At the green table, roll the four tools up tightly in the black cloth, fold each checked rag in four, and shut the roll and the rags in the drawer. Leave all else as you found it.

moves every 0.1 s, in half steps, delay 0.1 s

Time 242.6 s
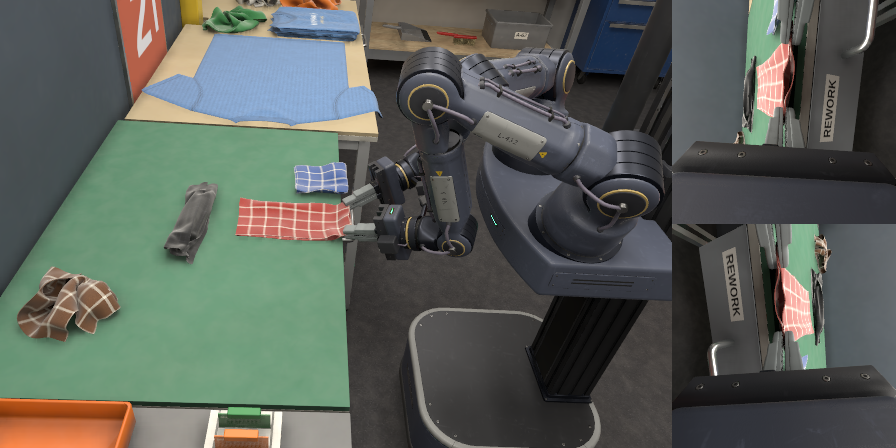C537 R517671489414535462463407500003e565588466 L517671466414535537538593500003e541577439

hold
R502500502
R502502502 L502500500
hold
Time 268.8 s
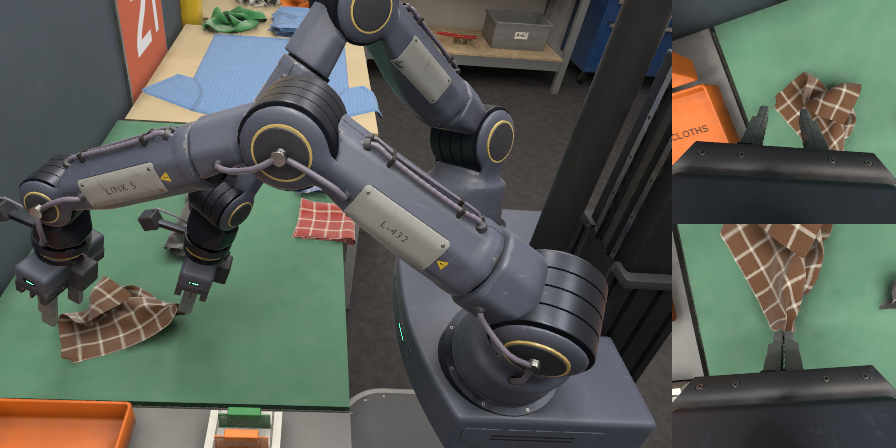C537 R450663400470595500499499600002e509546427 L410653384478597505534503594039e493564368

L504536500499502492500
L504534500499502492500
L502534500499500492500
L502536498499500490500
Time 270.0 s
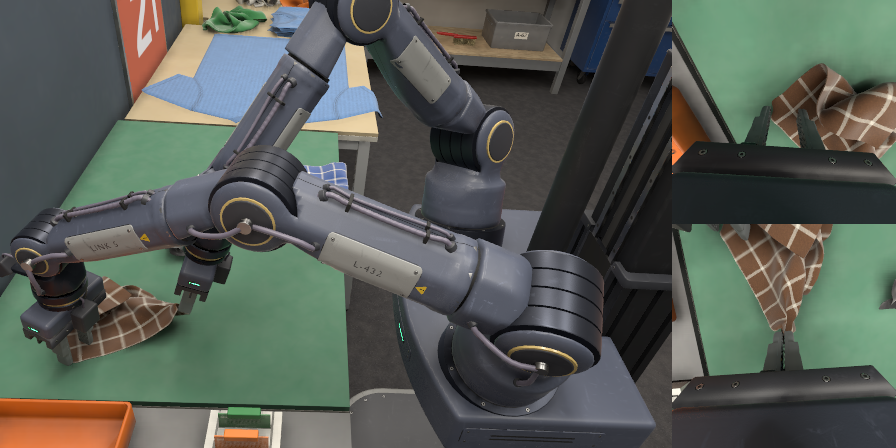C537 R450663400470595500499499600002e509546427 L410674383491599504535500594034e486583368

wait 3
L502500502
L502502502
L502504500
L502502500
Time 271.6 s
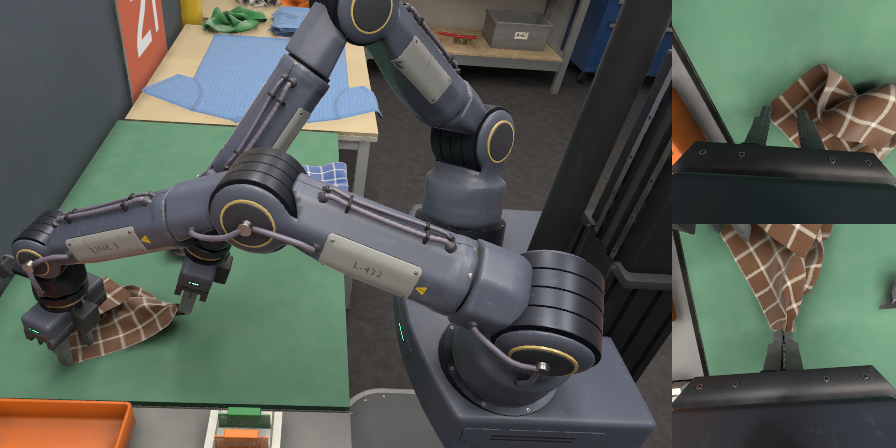C537 R450663400470595500499499600002e509546427 L410674383490599504535500594030e486583368

L502504502500500500490
L502504502500500500490
L502504502500500500490
L504504500500500500491
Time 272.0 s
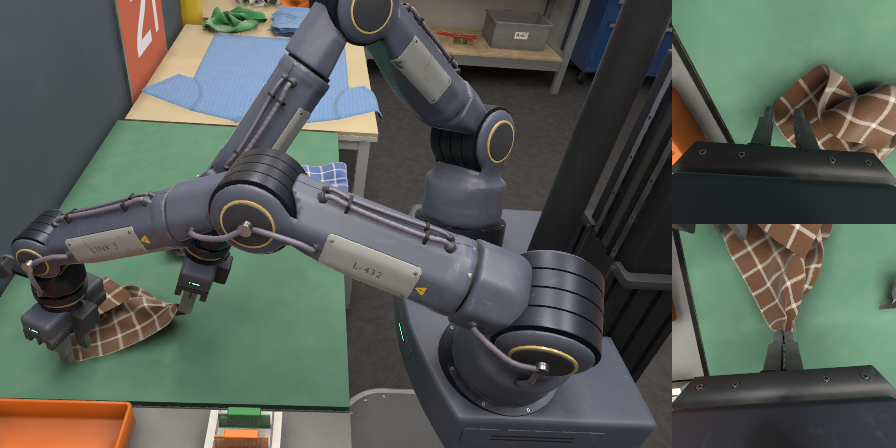C537 R450663400470595500499499600002e509546427 L410674383491599503535500594015e486584368

L504504500500500502493
L504504500500500500493
L504504500500500500493
hold
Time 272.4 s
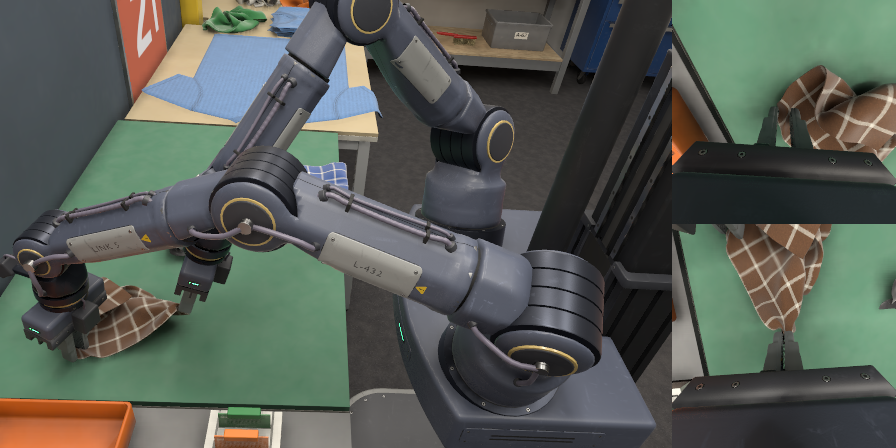C537 R450663400470595500499499600002e509546427 L410674383490599503535500594015e486583368

hold
hold
L504506500500500500495
hold
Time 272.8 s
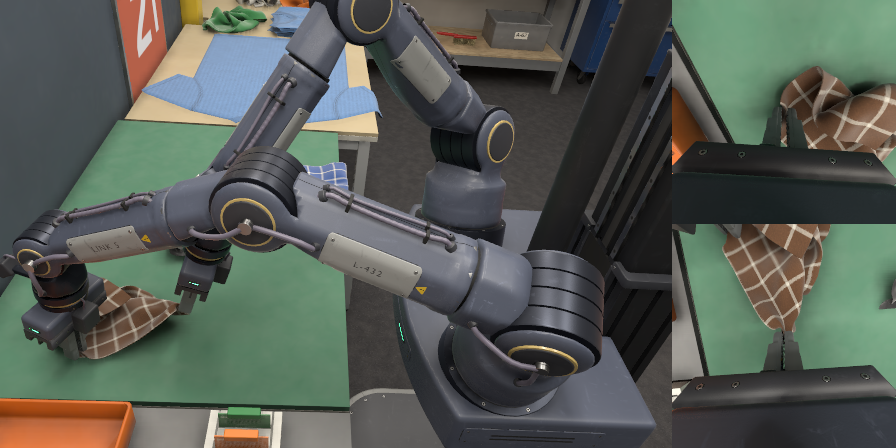C537 R450663400470595500499499600002e509546427 L410674383490599504535500594007e486583368

hold
L504504500
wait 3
L502506500
hold
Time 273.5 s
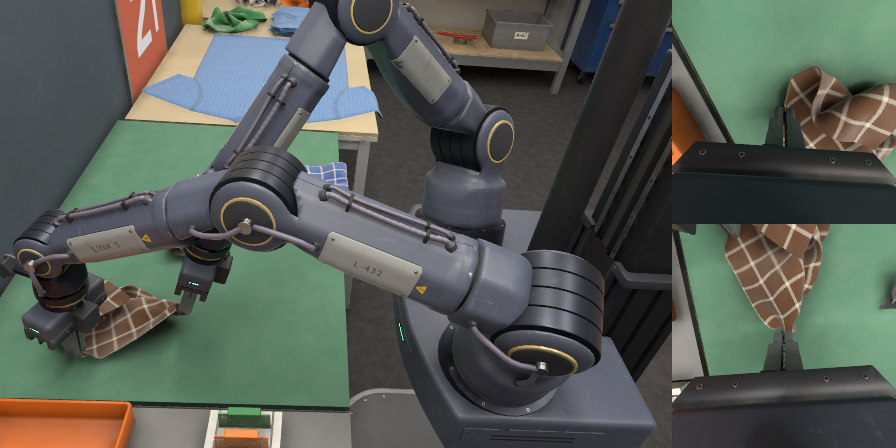C537 R450663400470595500499499600002e509546427 L410674384490599504535500594002e486583368

hold
L504504500
hold
hold
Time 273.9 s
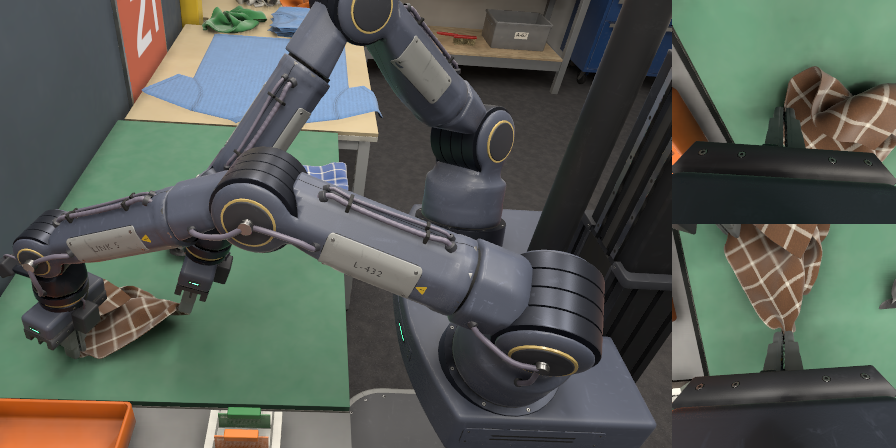C537 R450663400470595500499499600002e509546427 L410674384490599504535500594002e486583368

hold
hold
R518478498500500498500 L508476503502498498500
R536458499499500494500 L513448509502496498500
R546444498499500492500 L513426515500494500500
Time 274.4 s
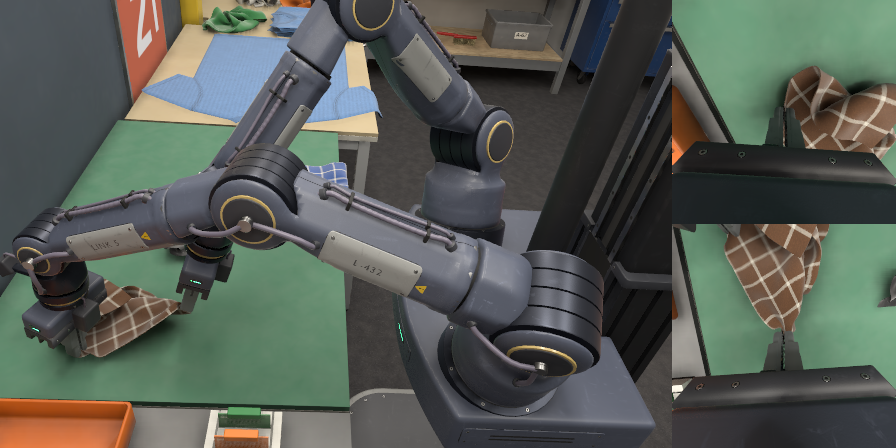C537 R453659400471596500499500600002e512543429 L411670384491599504534499594002e487579368

R546446500499500490500 L515428515500494500500
R546448502501500488500 L515428517500494500500
R547448506501502488500 L517430517500492500500
R547448508501502490500 L520432520498492500500
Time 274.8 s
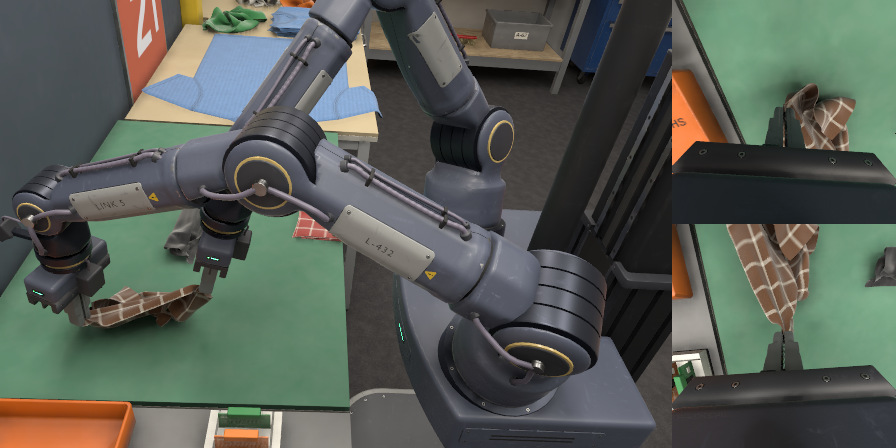C537 R461648400477597500499500600002e518536436 L415655388492600504530499596002e492569370

R547448510501500490500 L520434522498492500500
R547448512501500488500 L522436522496492500500
R549446512501500488500 L520434522496492500500
R549448512501500488500 L522434524498492500500
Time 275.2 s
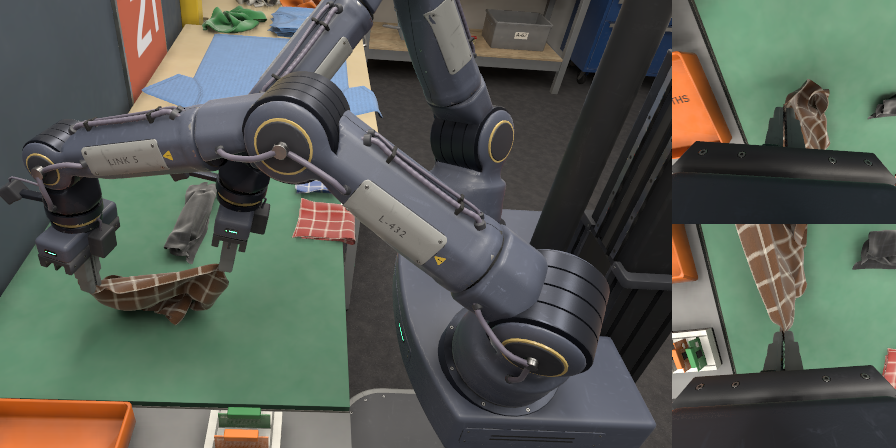C537 R470637402483599499500501600002e525530443 L420642393493600502525500597002e497561373

R549448510501500488500 L522436524498492500500
R549448512501500488500 L522436524498494500500
R547448514501500488500 L522436524498494500500
R546448516501500490500 L522436524500494500500
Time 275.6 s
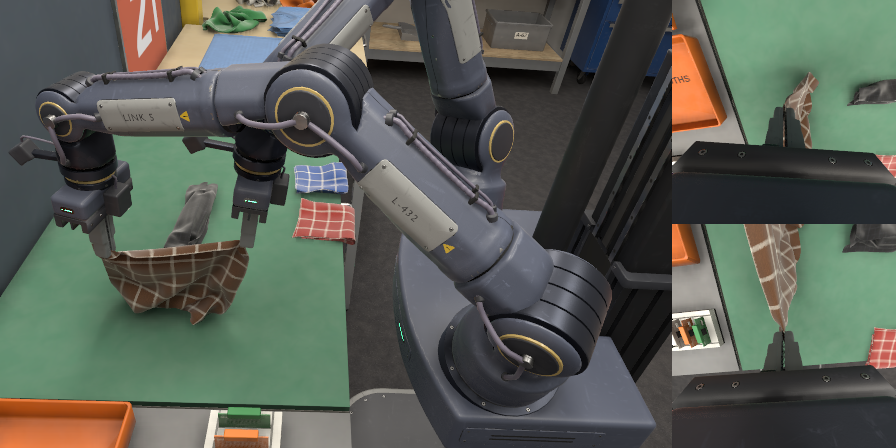C537 R477627404488599499499501600002e532526450 L426630399496600501520500598002e502555375

R546446518503500490500 L524438526500494500500
R548448518503500488500 L524440528500494500500
R548446520501500488500 L524438528500494500500
R546448520501500490500 L524438528500496500500
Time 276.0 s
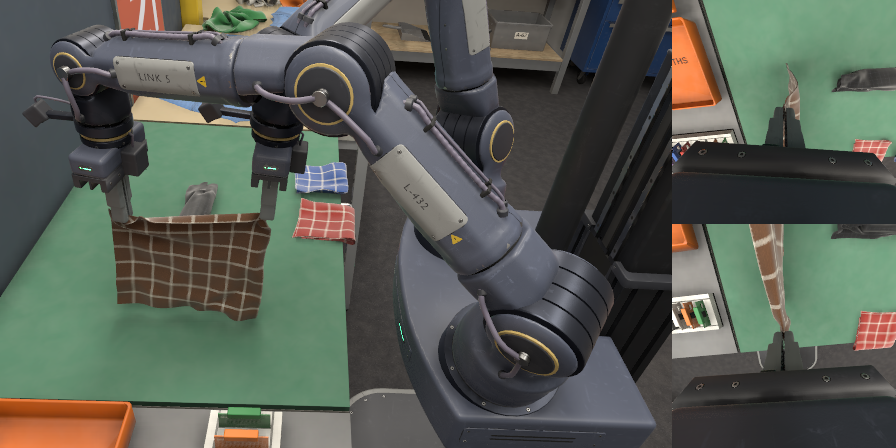C537 R485616408493600499499501600002e540523457 L432618405499600501517499599002e506550377

R546446520501500490500 L524438528500496500500
R548446518501500488500 L527440530500494500500
R544450516501500488500 L522444526500494500500
R533468509 L511462515
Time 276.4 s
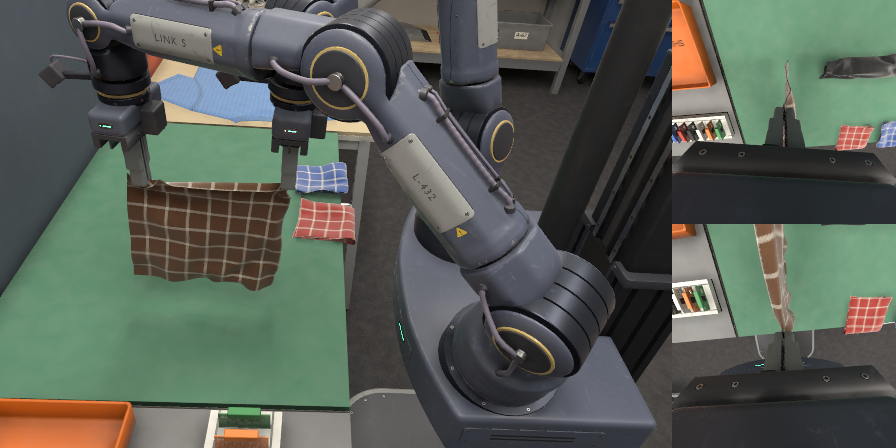C537 R492605412497600499500501600002e547522464 L439606411502600501514499599002e510547379

hold
L492496497
R510500499
hold
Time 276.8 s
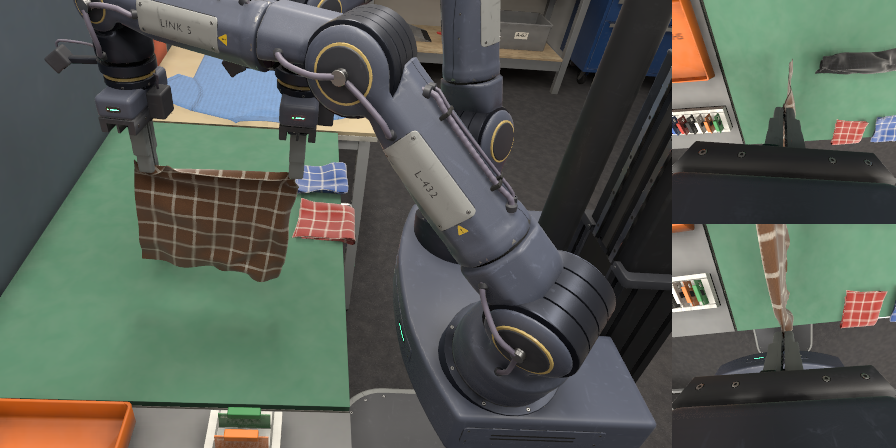C537 R493603412498600500500500600002e548522465 L440604412503600501514499599002e510547379

hold
hold
hold
hold
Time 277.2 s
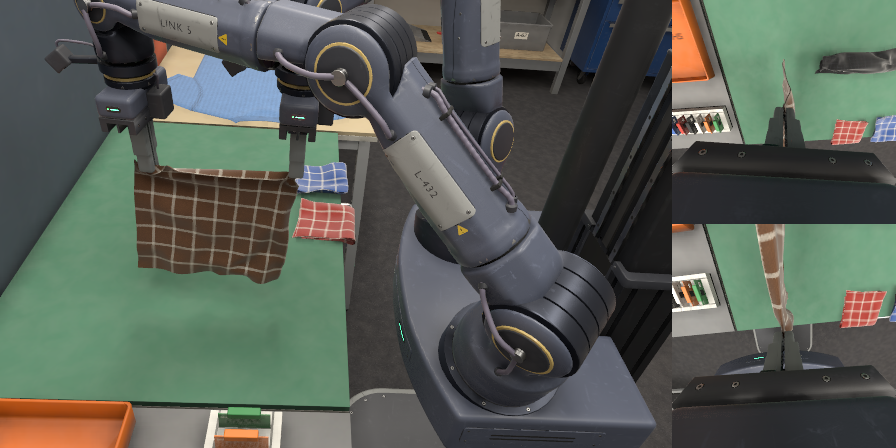C537 R493603412498600500500500600002e548522465 L440604412503600501514499599002e510547379

hold
hold
hold
hold
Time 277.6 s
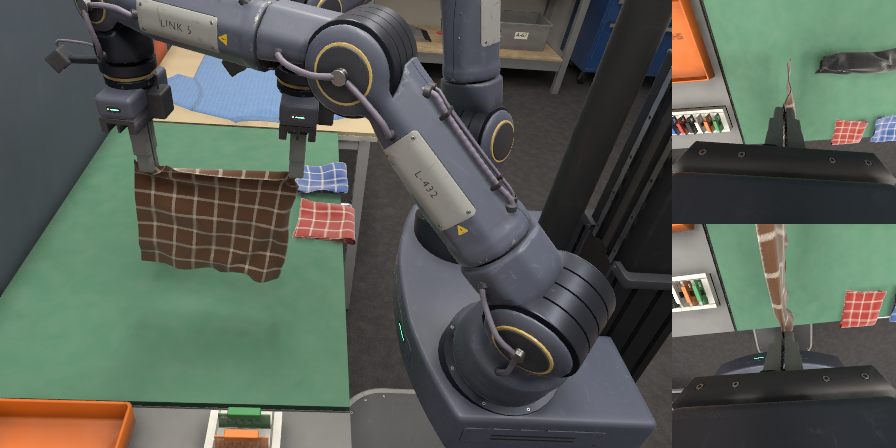C537 R493603412498600500500500600002e548522465 L440604412503600501514499599002e510547379

hold
hold
hold
hold
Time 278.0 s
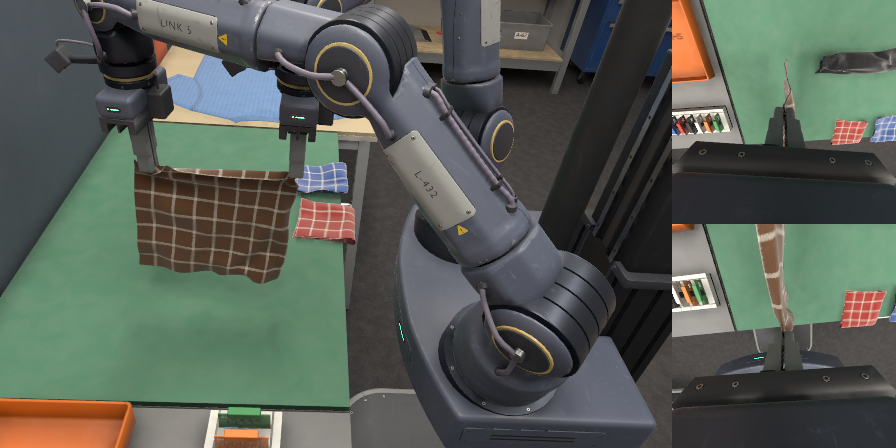C537 R493603412498600500500500600002e548522465 L440604412503600501514499599002e510547379

hold
hold
hold
hold
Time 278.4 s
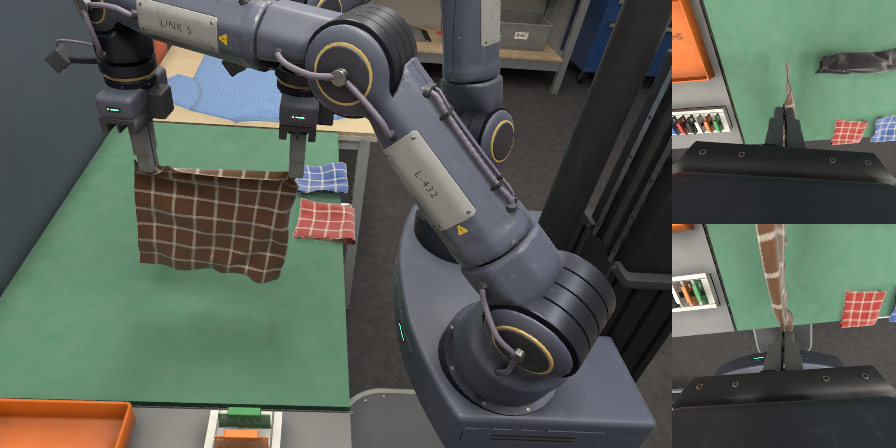C537 R493603412498600500500500600002e548522465 L440604412503600501514499599002e510547379

hold
hold
hold
hold
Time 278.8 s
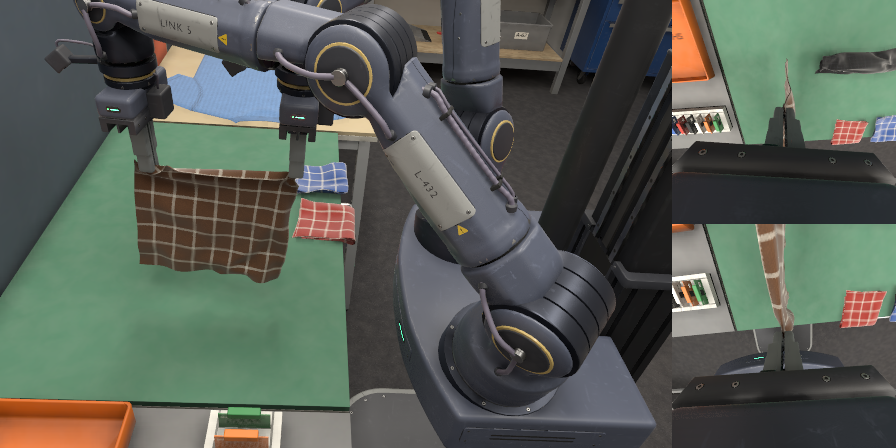C537 R493603412498600500500500600002e548522465 L440604412503600501514499599002e510547379

hold
hold
L496494496499498510500
L502490496499498512500
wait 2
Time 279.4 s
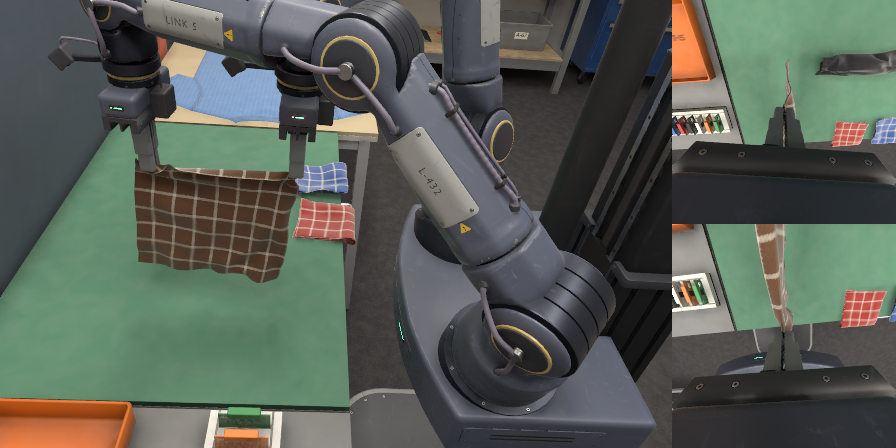C537 R493603412499600500500500600002e548522465 L441603412500600500513500599002e513544378

hold
hold
hold
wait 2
L510498499
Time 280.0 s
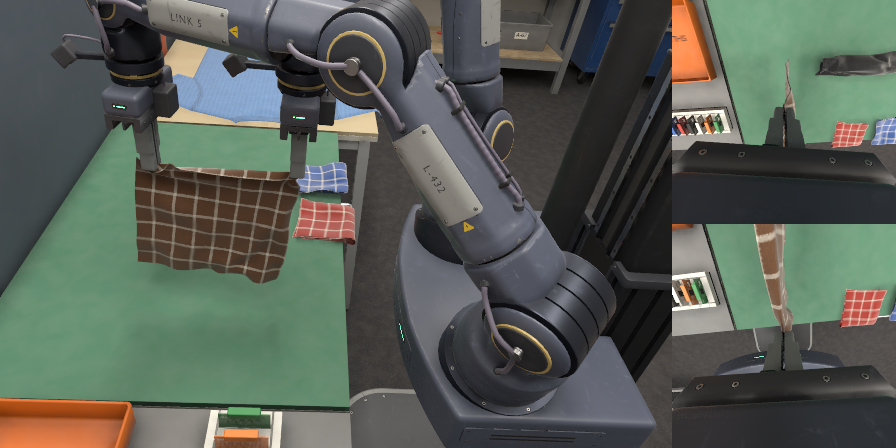C537 R493603412499600500499500600002e548522465 L441603412499600500513500599002e513544378

L522500498
L520498498498500502500
hold
L502500500
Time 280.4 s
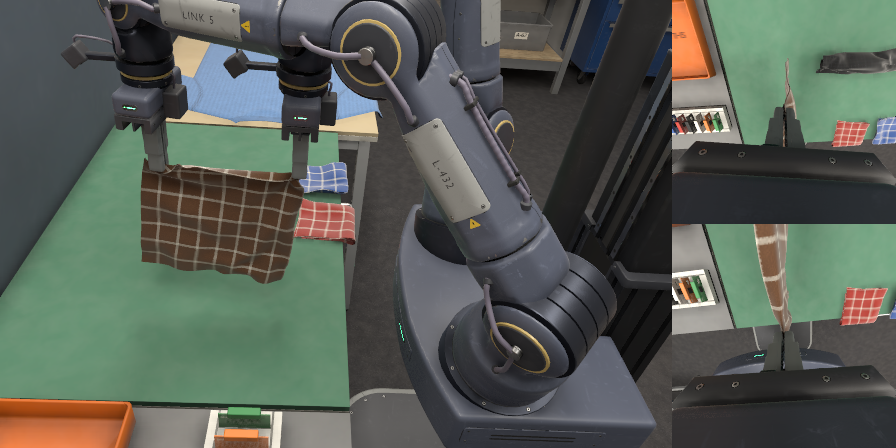C537 R494603412500600500499500600002e548522465 L444603412498600500513501599002e516541378

hold
hold
B500499500
B497491500
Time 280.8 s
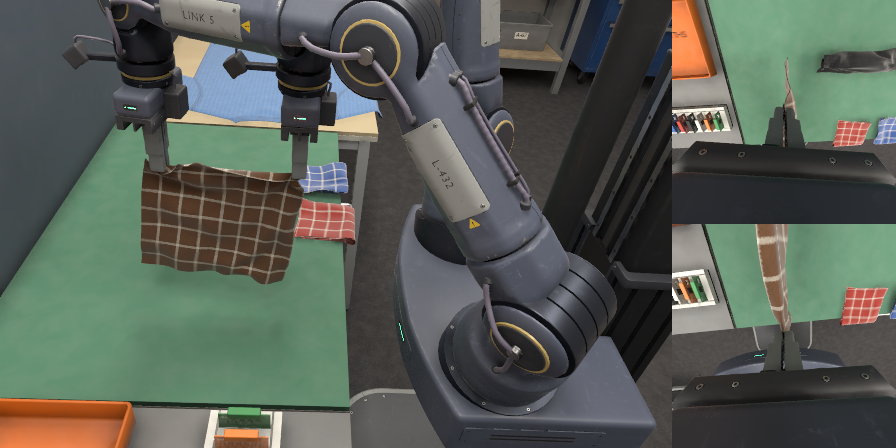C537 R494603412500600500500500600002e548522465 L444604412499600499513501599002e516541378

B491478500
B485464499
B480453499
B478446499
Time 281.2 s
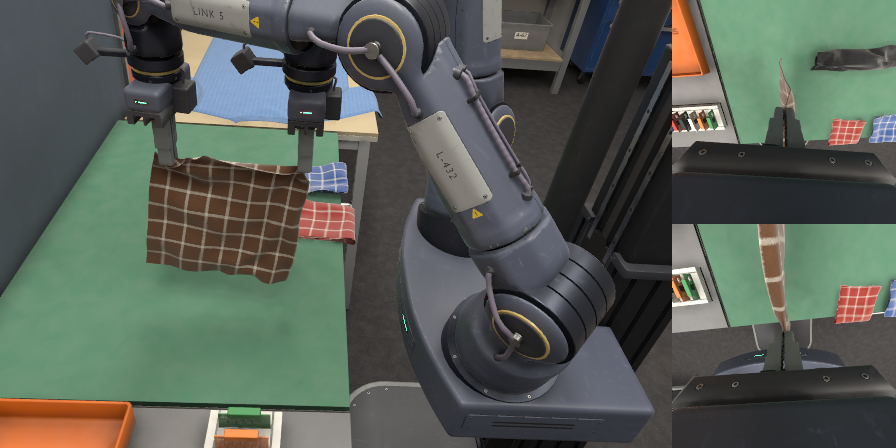C537 R498603422500600500500500600002e553522478 L448604422499600500513500599002e521541391

B478445499
B479448499
B482456499
R502500496 B487468499
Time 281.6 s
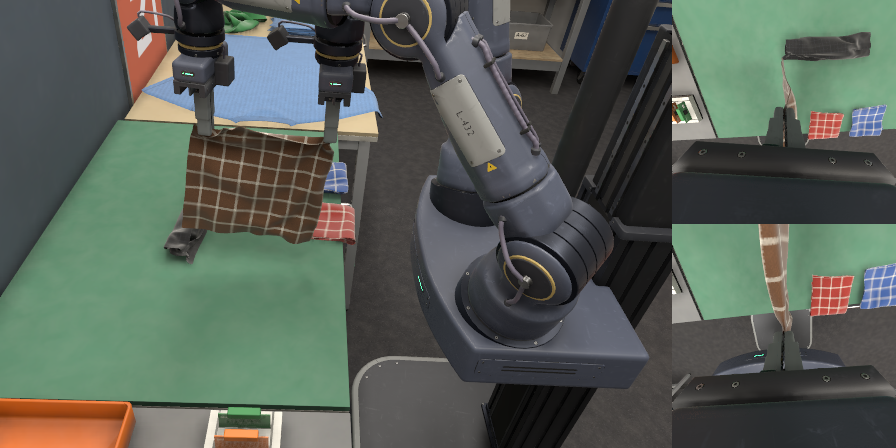C537 R507603445500600500500500600002e561522499 L457604445499600499514501599002e529541412

B493484499
hold
hold
hold
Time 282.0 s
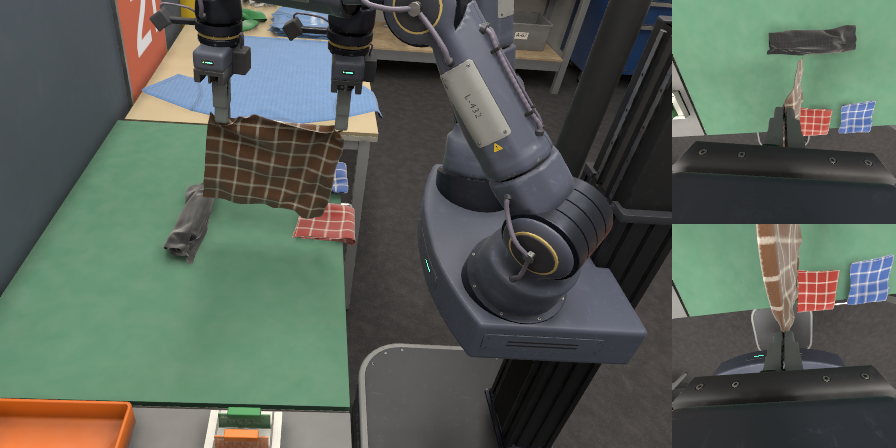C537 R509603451500600500500500600002e563522503 L459604450499600499514501599002e531541416

hold
hold
hold
hold
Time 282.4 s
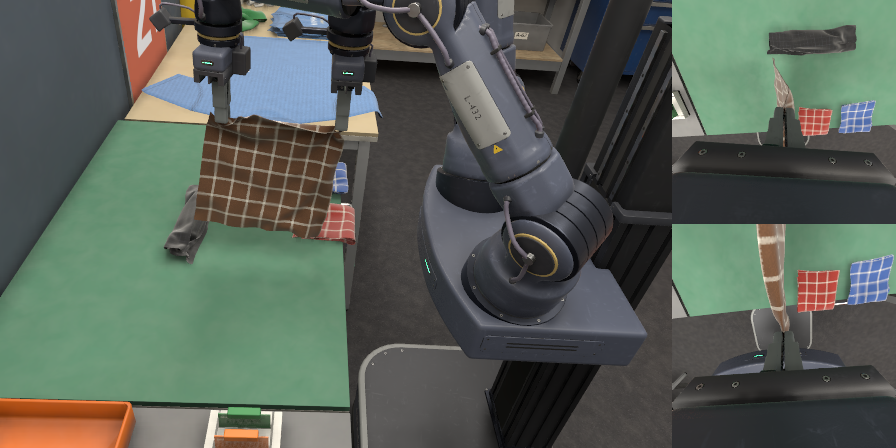C537 R509603451500600500500500600002e563522503 L460604451499600499514501599002e531541417

hold
hold
hold
hold
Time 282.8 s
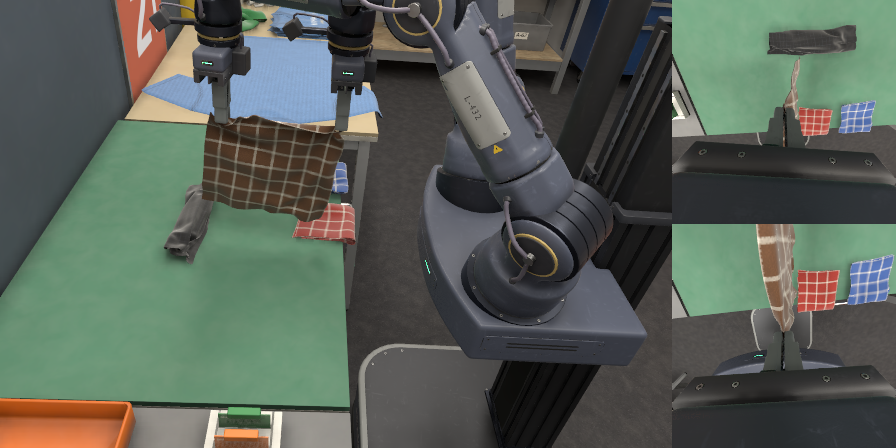C537 R509603451500600500500500600002e563522503 L460604451499600499514501599002e531541417

hold
hold
hold
hold
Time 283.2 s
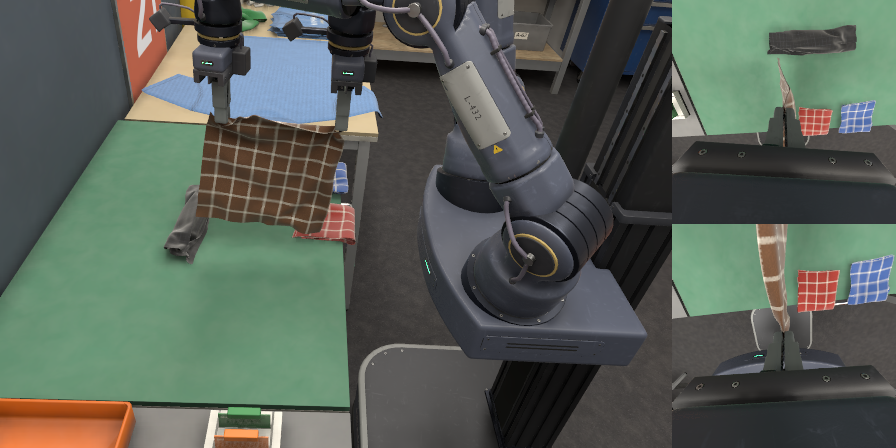C537 R509603451500600500500500600002e563522503 L460604451499600499514501599002e531541417

hold
hold
hold
hold
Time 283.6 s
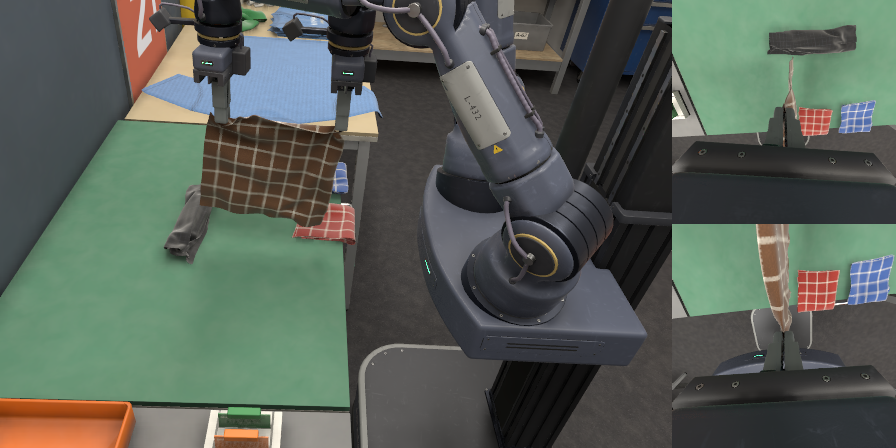C537 R509603451500600500500500600002e563522503 L460604451499600499514501599002e531541417

hold
hold
hold
hold
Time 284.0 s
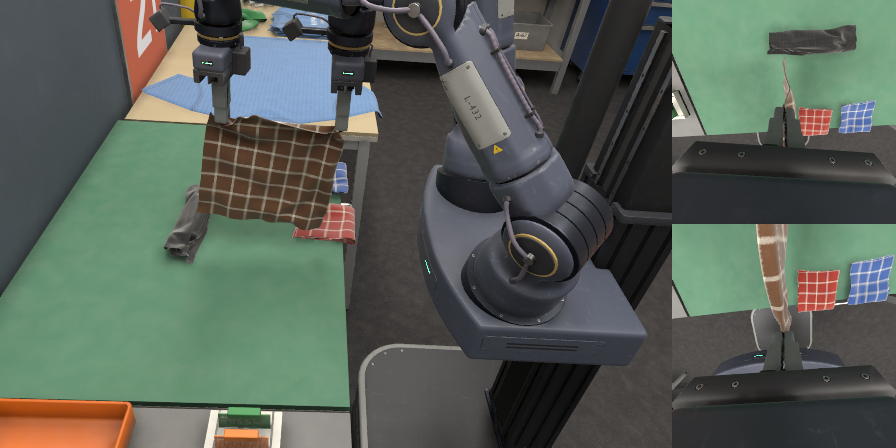C537 R509603451500600500500500600002e563522503 L460604451499600499514501599002e531541417

hold
hold
hold
hold
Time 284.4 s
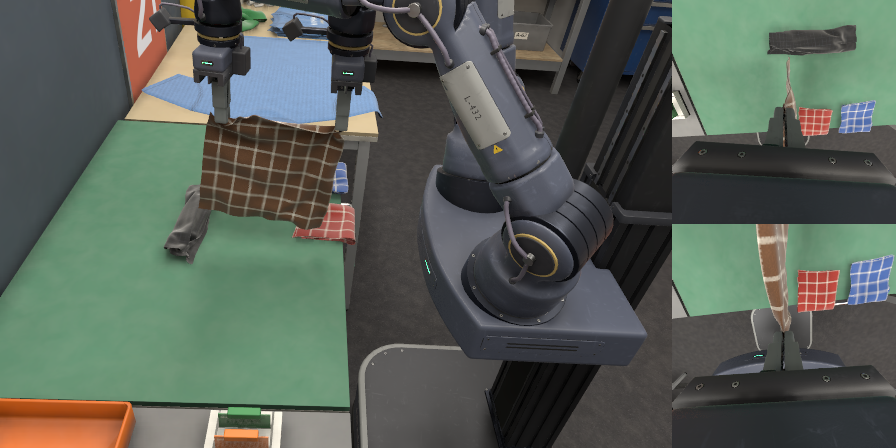C537 R509603451500600500500500600002e563522503 L460604451499600499514501599002e531541417

hold
hold
hold
hold
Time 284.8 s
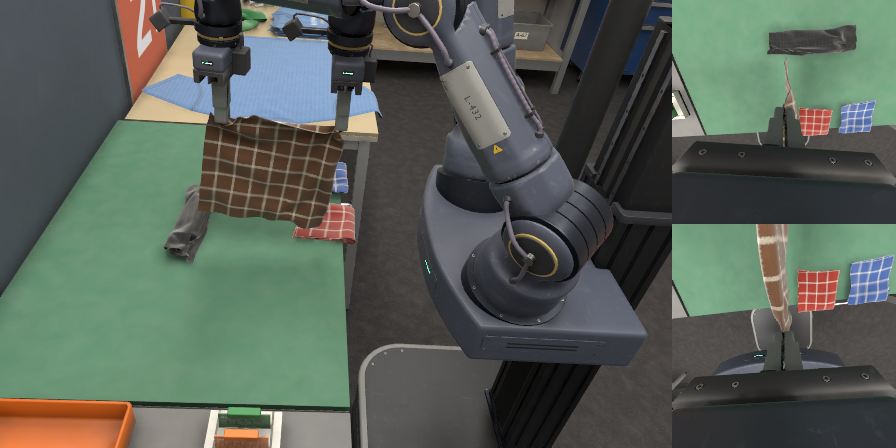C537 R509603451500600500500500600002e563522503 L460604451499600499514501599002e531541417

hold
hold
hold
hold
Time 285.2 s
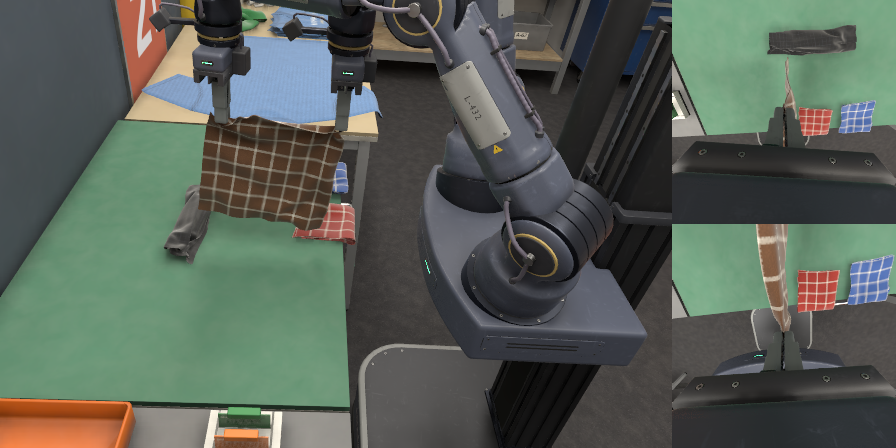C537 R509603451500600500500500600002e563522503 L460604451499600499514501599002e531541417

hold
hold
hold
hold
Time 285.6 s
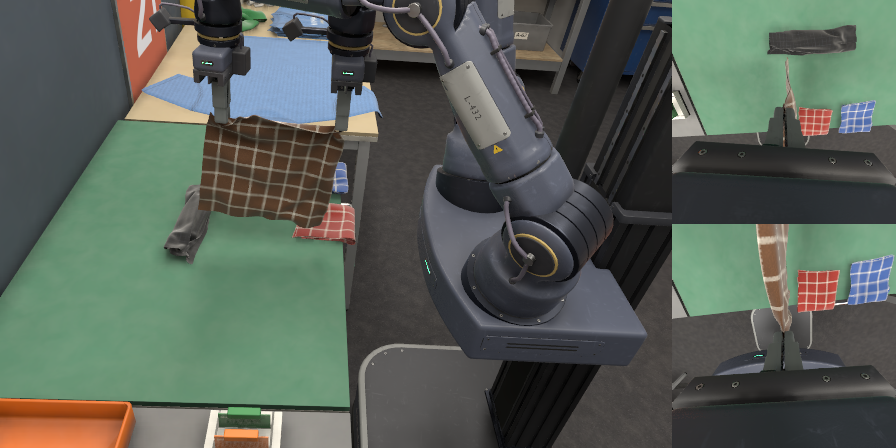C537 R509603451500600500500500600002e563522503 L460604451499600499514501599002e531541417

hold
hold
hold
R506522499 L506522498
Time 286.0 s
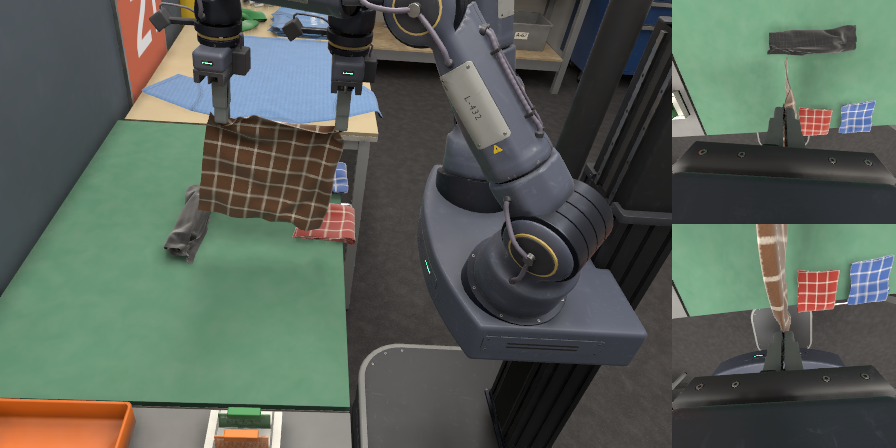C537 R509603451500600500500500600002e563522503 L460604451499600499514501599002e531541417

R508546497 L510546497500500498500
R510560495 L511558493
R509558489502498500500 L509556489504498498500
R509552483508498501500 L507552483510498499500
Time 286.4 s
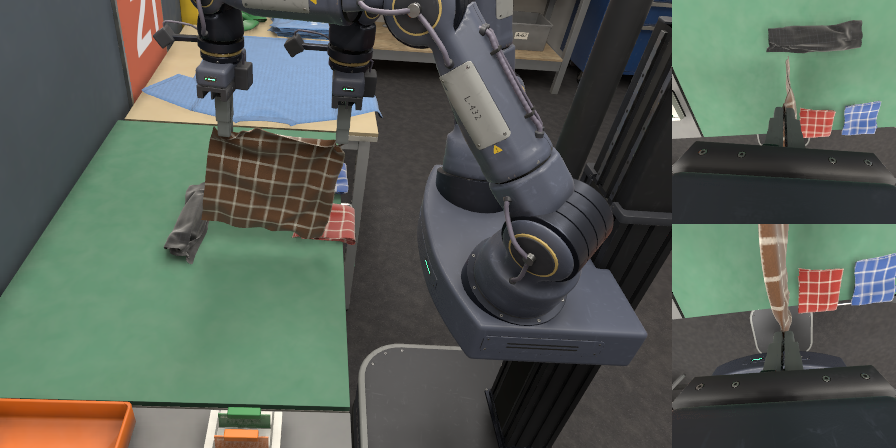C537 R510613450500600500500500600002e560522500 L461613450500600499514501599002e531541416

R506548475516498501500 L504548478516500501500
R503546470518500500500 L503544470520500500500
R503546466518500500500 L503544466520500500500
R501542464516500501500 L503542462516500501500
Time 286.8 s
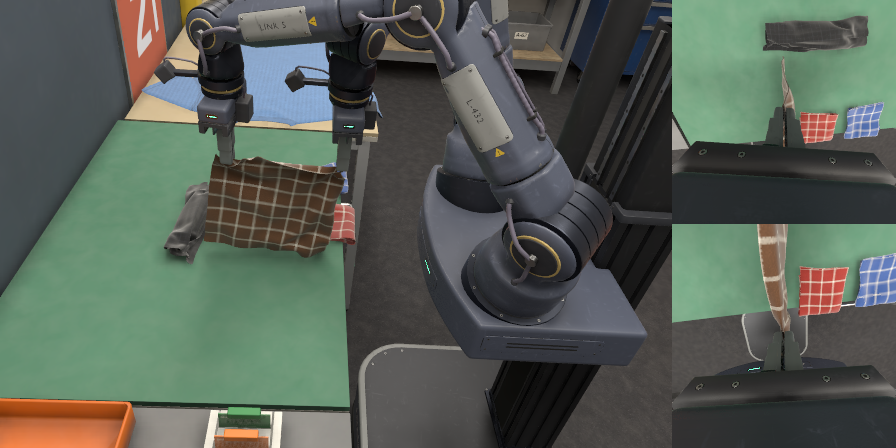C537 R511623445500599511499489599002e553524488 L461623445500599511513489599002e530539408

R503540462512500501500 L503540460512500501500
R503538460508500501500 L503538460510500501500
R502540458508500499500 L502538458510500501500
R502538456508500499500 L502538458508500499500
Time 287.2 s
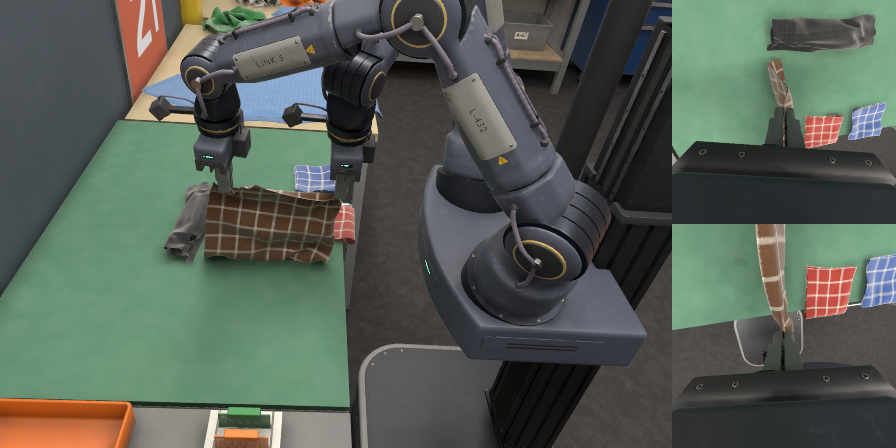C537 R511632437500598519499481598002e547528475 L462632437500598519513481597002e528539400

R502538458508500501500 L502538458508500499500
R503540460510500501500 L503540460510500499500
R503540460510500501500 L500538458510500501500
R502540458508500499500 L500538458508500501500
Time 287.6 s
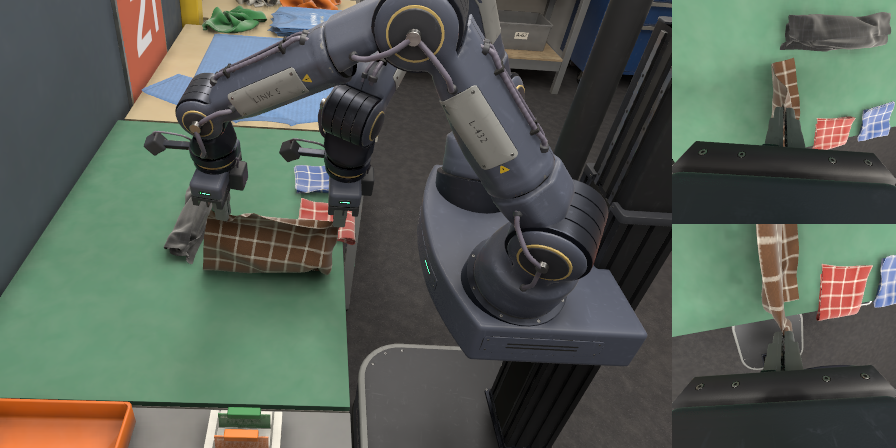C537 R511640429500597526500474597002e543534462 L462640428500597526513474596002e525541393

R502538458506500499500 L503536460508500501500
R502538458506500499500 L502538458508500499500
R502538458506500501500 L502540458506500499500
R502538458506500501500 L502538458506500499500
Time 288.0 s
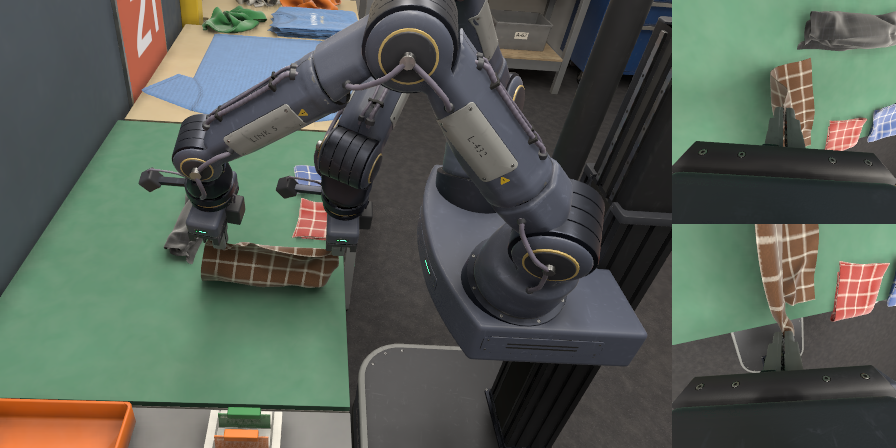C537 R511648420500595531499469595002e540541451 L462648419500595531513469594002e521544386

R502538458506500501500 L502538458506500501500
R502538458 L502538456506498501500
R502538458504500500500 L503538460506498501500
R502540458506500499500 L502538458506500499500
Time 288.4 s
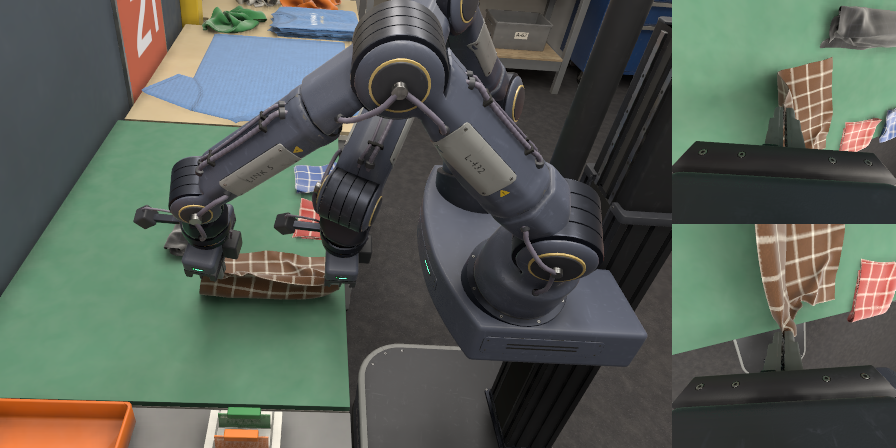C537 R511656411500594535499465594002e539550441 L462656410499594535513465593002e518548378

R502538458506500499500 L502536458506500499500
R502536458504500502500 L502536456504500500500
R502534456504500502500 L502534454504500502500
R502530454504500500500 L500530454504500502500
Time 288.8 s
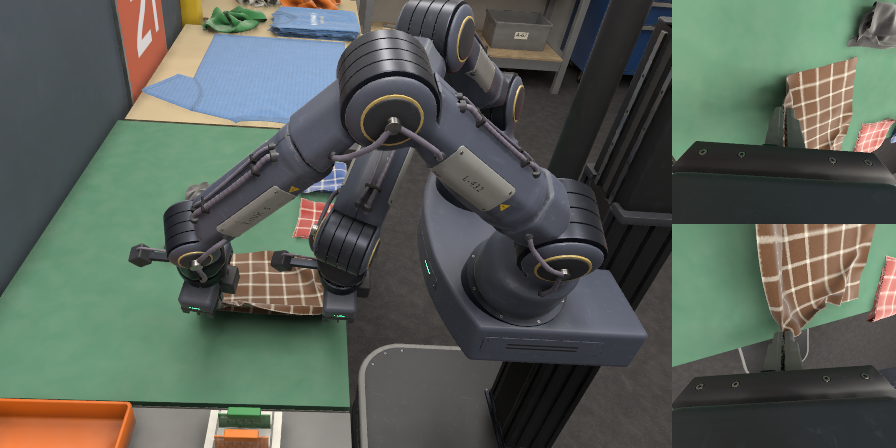C537 R511664401500592539500461592002e538561431 L462664401500592538513462592002e516554371

R502528452504500500500 L502526452504500500500e492526471
R502526450504500500500 L502526450504500500500e492526471
R502524454504500502500 L502522452504500500500
R501514468 L503514470
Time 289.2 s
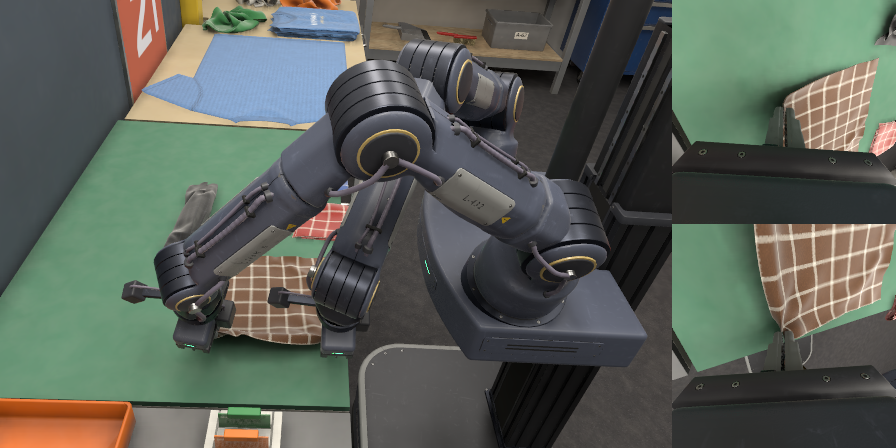C537 R511670391500591542500458591002e539573424 L462670391500591541513459590002e514559365

hold
hold
L500498502
R502500502
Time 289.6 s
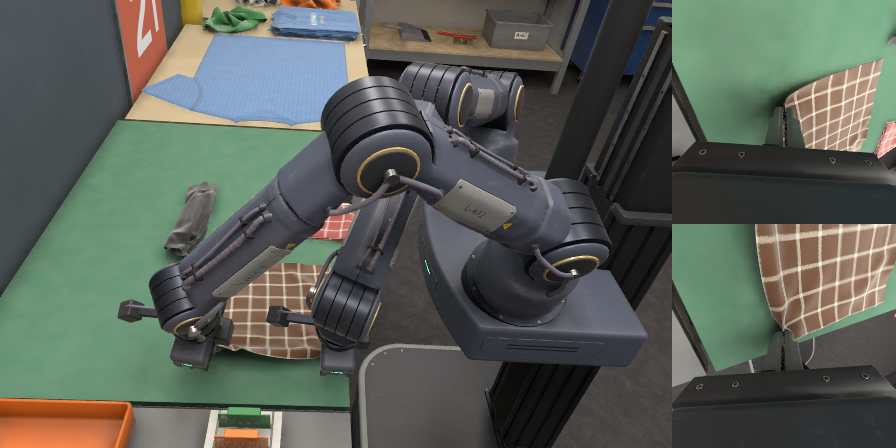C537 R511671388500591542500458591002e539575423 L462671388500591542513458590002e514559364

hold
hold
hold
R502498504 L502498504
hold
